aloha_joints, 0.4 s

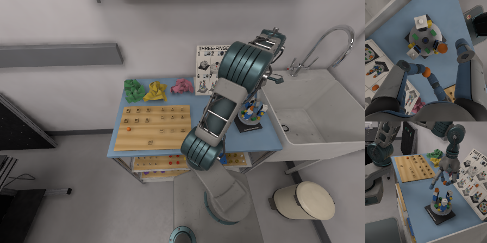R joints -32 71 21 89 1 70 -144, 516 -176 187, 0 -1 -100, -24 97 0, 14, tips 0 -16 156, 98 0 156, 0 18 156, -97 0 156. Torso joints 591. Base. Head -2 57. Camera 10 161 731, 55 -2 -83, -3 -100 0
[-0.557, 1.245, 0.375, 1.548, 0.020, 1.219, -2.520, 0.09, 0.000, -0.016, 0.156, 0.098, 0.000, 0.156, 0.000, 0.018, 0.156, -0.097, 0.000, 0.156, 0.591, 0.000, 0.000, 0.000, -0.033, 0.987]

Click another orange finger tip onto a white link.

[-0.422, 1.174, 0.444, 1.416, 0.006, 1.276, -2.524, 0.00, 0.000, 0.001, 0.146, 0.098, 0.000, 0.156, 0.000, -0.013, 0.137, -0.097, 0.000, 0.156, 0.591, 0.000, 0.000, 0.000, -0.036, 0.985]
